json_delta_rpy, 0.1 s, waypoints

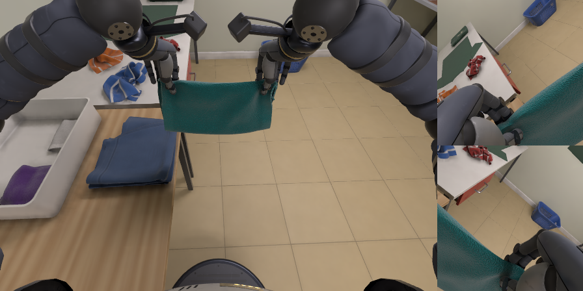R 511 -108 1127, 1 0 -100, 100 8 1, 2, tips 15 41 123, 23 58 126, 4 58 125, -13 52 122, -28 53 109. L 512 112 1128, 0 1 -100, -100 7 0, 3, tips 20 -42 123, 21 -61 126, 4 -58 125, -13 -53 122, -27 -55 109. Base. Head 0 53. Camera 125 0 1410, 61 0 -80, 0 -100 0

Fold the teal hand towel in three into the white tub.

{"right": {"position": {"x": -0.5, "y": -0.9, "z": 0.0}, "grip": 0.00, "thumb": {"thumb_x": 3.2, "thumb_y": 25.2, "thumb_z": -12.3}, "index": {"index_x": -3.3, "index_y": -17.9, "index_z": -7.2}, "middle": {"middle_x": 0.5, "middle_y": -8.6, "middle_z": -4.1}, "ring": {"ring_x": 0.1, "ring_y": 0.3, "ring_z": -0.2}, "little": {"little_x": 0.1, "little_y": 0.0, "little_z": 0.0}}, "left": {"position": {"x": -0.5, "y": -0.3, "z": 0.4}, "grip": 0.00, "thumb": {"thumb_x": -1.3, "thumb_y": -24.0, "thumb_z": -12.3}, "index": {"index_x": -0.7, "index_y": 18.9, "index_z": -7.4}, "middle": {"middle_x": 0.9, "middle_y": 5.4, "middle_z": -3.1}, "ring": {"ring_x": 0.0, "ring_y": -1.0, "ring_z": 0.2}, "little": {"little_x": -0.3, "little_y": -1.4, "little_z": 0.0}}, "base": {"forward": 64.2, "left": 0.0, "turn_left": -0.1}, "head": {"pan": 0.0, "tilt": 0.1}}
